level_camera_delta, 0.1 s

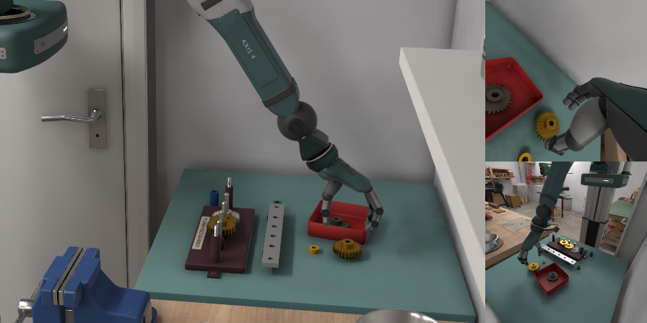R 230 698 1447, -1 100 0, 99 1 -10, 67, tips 15 6 124, 21 87 125, 4 88 126. Camera 775, 1 37 93, 100 -3 0

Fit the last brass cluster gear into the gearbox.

R504523499500500499501t499500500m500501499
